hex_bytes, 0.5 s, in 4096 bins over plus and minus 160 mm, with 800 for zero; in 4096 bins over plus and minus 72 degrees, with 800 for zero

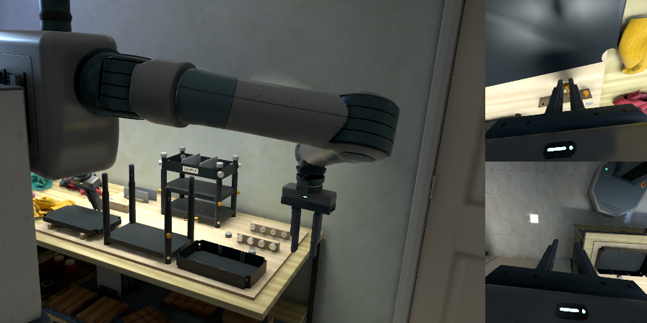R 183 493 994, 0 100 0, -86 0 51, 40. L -589 688 1698, 18 92 35, -87 -2 50, 14. Base. Camera 1511, 1 26 97, 100 -5 0

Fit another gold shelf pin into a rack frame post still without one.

7FC7FF802800800800AFA7DA64E7258BB8B7B23FFF800800800
